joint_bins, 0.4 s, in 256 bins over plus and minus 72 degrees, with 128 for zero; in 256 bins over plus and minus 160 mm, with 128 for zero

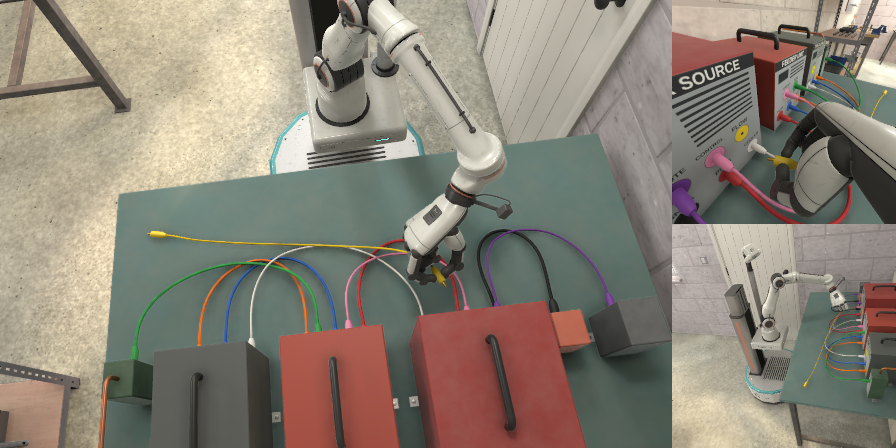R joints -26 17 91 -70 75 114, 722 138 919, 49 10 -86, 20 -98 0, 2, tips 25 50 154, 26 81 157, 9 64 89, -14 61 79, -31 60 72. Torso joints 310. Base. Camera 1034 -56 2021, -40 -1 -92, 13 99 -7

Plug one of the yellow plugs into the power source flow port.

129 147 102 120 154 130 0 128 128 128 128 128 128 128 128 128 128 128 128 128 128 128 128 128 128 128
